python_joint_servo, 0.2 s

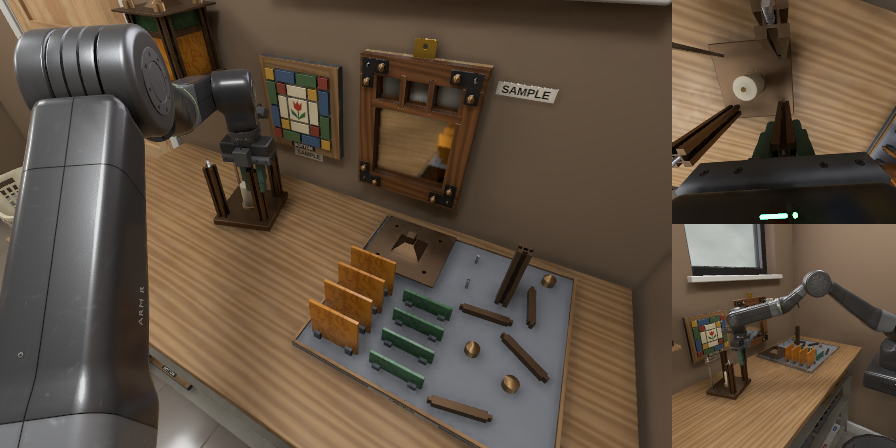R joints -38 69 35 0 77 19, 671 391 128, 0 0 -100, 32 -95 0, 24. Torso joints 521. Base. Camera 188 -128 596, 64 40 -66, 51 -86 -3
arm.servo_j([-0.658, 1.199, 0.603, 0.003, 1.342, 0.329])
arm.gripper.move(0.024)
torso.move(0.521)
base.move(0.000, 0.000, 0.000)

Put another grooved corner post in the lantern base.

arm.servo_j([-0.657, 1.203, 0.601, 0.002, 1.339, 0.329])
arm.gripper.move(0.000)
